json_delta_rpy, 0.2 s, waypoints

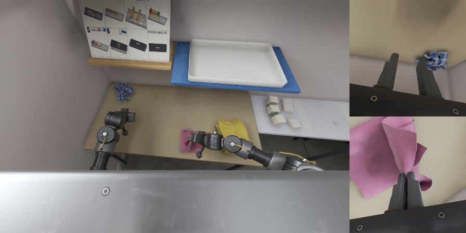R 411 -107 844, 40 39 -83, 4 90 44, 3. L 543 277 910, 63 0 -77, 8 99 7, 30. Base. Head 0 60. Camera 117 0 1620, 50 0 -87, 0 -100 0

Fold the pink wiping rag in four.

{"right": {"position": {"x": -3.5, "y": -20.1, "z": -20.9}, "rotation": {"roll": 0.6, "pitch": 0.0, "yaw": -0.1}, "grip": 0.00}, "left": {"position": {"x": 0.3, "y": 0.0, "z": -0.1}}, "head": {"pan": 0.0, "tilt": -0.2}}
